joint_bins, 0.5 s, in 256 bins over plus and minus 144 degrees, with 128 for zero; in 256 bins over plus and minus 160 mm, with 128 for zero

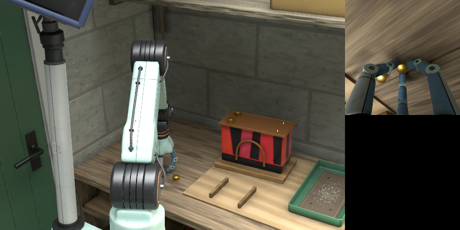R joints -30 40 102 -4 33 5, 428 257 14, -1 0 -100, 88 47 -1, 21, tips 0 -19 146, 16 9 145, -16 9 145. Torso joints 308. Base. Camera -788 -693 990, 73 53 -44, 57 -82 -5

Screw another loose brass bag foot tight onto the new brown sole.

128 123 130 127 128 123 12 128 128 128 128 128 128 128 128 128 128 128 128 128
